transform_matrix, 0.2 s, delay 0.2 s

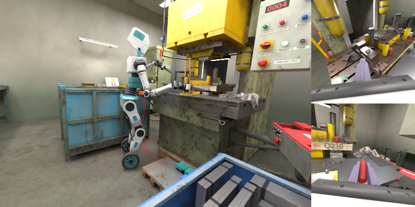R 586 -535 847, 99 -5 -13, -5 -100 0, 23. L 577 220 1054, 85 -16 -50, -18 -98 0, 0. Base. Camera -150 -1609 890, 27 95 -16, 96 -26 4
right matrix: 0.129 -0.053 0.990 0.586 -0.009 -0.999 -0.052 -0.535 0.992 -0.002 -0.130 0.847; gripper: 0.023
left matrix: 0.493 -0.183 0.851 0.577 -0.093 -0.983 -0.157 0.220 0.865 -0.002 -0.501 1.054; gripper: 0.000
base: 0.000 0.000 0.000

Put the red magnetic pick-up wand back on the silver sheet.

right matrix: 0.128 -0.212 0.969 0.613 -0.029 -0.977 -0.211 -0.556 0.991 -0.001 -0.131 0.810; gripper: 0.000
left matrix: 0.490 -0.174 0.854 0.579 -0.088 -0.985 -0.150 0.227 0.867 -0.002 -0.498 1.049
